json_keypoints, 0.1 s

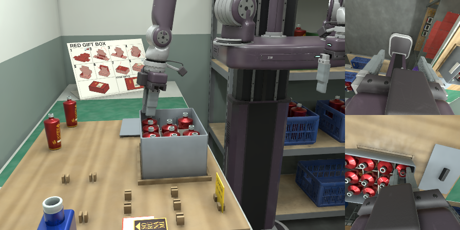R 165 -477 966, 6 -16 -98, -94 -35 0, 21. L 351 12 1072, 0 0 -100, 0 -100 0, 94. Base. Camera 1105 -514 1277, -94 11 -33, 12 99 0
{"right": {"points": [157.2, -456.9, 1084.4, 184.0, -469.5, 966.3, 145.1, -483.8, 966.3]}, "left": {"points": [350.6, 12.1, 1192.2, 350.7, -44.6, 1072.1, 350.6, 69.4, 1072.4]}, "base": [0.0, 0.0, 0.000]}

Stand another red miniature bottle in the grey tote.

{"right": {"points": [152.3, -489.8, 1101.5, 178.4, -503.7, 983.4, 138.7, -516.0, 983.4]}, "left": {"points": [350.6, 12.3, 1191.7, 350.7, -44.5, 1071.6, 350.6, 69.5, 1071.8]}, "base": [-0.2, 0.0, 0.000]}
